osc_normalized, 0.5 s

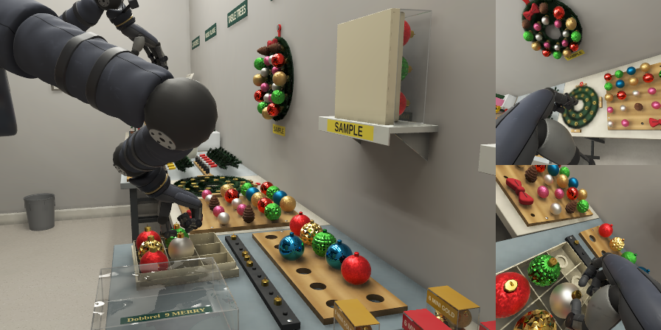R 406 -203 53, 4 -1 -100, 100 -6 4, 11, tips 18 29 107, 17 65 108, 7 44 74, -10 40 66, -21 39 59. L 559 170 427, 0 0 -100, -100 0 0, 96, tips 15 12 123, 21 -106 124, 4 -106 125, -13 -107 122, -28 -104 102. Base. Camera -111 -965 377, 68 72 -18, 73 -69 0

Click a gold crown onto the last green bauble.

[0.085, -0.474, 0.107, -0.003, 0.020, -0.015, 0.79, 0.000, 0.000, 0.000, 0.000, 0.000, 0.000, 0.000, 0.000, 0.000, 0.000, 0.000, 0.000, 0.000, 0.000, 0.000, 0.000, 0.000, 0.000, 0.000, 0.000, 0.000, -1.00, 0.000, 0.000, 0.000, 0.000, 0.000, 0.000, 0.000, 0.000, 0.000, 0.000, 0.000, 0.000, 0.000, 0.000, 0.000, 0.000, 0.000, 0.000]
